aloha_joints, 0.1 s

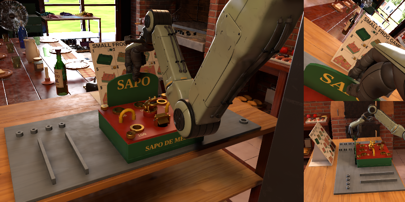R joints -5 23 109 4 -90 -4, 688 84 200, 9 2 -100, 98 17 9, 0, tips 20 45 149, 31 63 150, 8 65 150, -14 51 67. Torso joints 791. Base. Camera -284 308 522, 88 -27 -39, -28 -96 3
[-0.081, 0.402, 1.909, 0.069, -1.578, -0.063, 0.00, 0.020, 0.045, 0.149, 0.031, 0.063, 0.150, 0.008, 0.065, 0.150, -0.014, 0.051, 0.067, 0.791, 0.000, 0.000, 0.000]

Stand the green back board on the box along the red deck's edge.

[-0.082, 0.383, 1.898, 0.068, -1.546, -0.065, 0.00, 0.024, 0.067, 0.141, 0.028, 0.050, 0.145, 0.007, 0.056, 0.145, -0.014, 0.051, 0.067, 0.791, 0.000, 0.000, 0.000]
